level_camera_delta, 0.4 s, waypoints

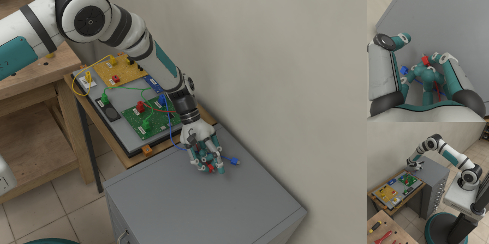R 129 834 575, 40 73 -56, -39 68 61, 55, tips 0 -66 147, 11 -1 145, -9 -15 111, 13 -18 87, -11 -1 145. Base. Camera 853, 5 74 67, 100 -6 0

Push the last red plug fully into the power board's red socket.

R484417517527535479502t500500500i485503491m497498491r499501506l516502490 B500500500
